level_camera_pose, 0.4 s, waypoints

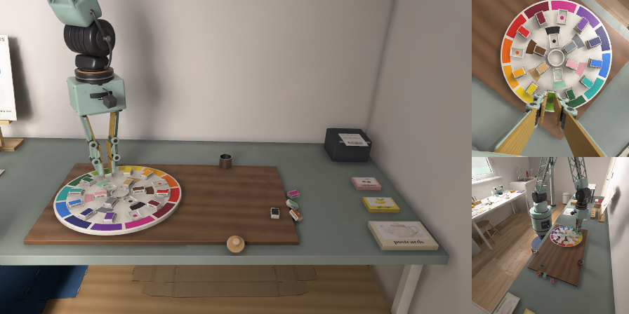R -330 510 937, 0 100 0, -84 0 -55, 18. Base. Camera 566, 2 45 89, 100 -5 0
R417627484500600500416500445018 B500500500

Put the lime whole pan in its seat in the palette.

R418628484500600500416500445028
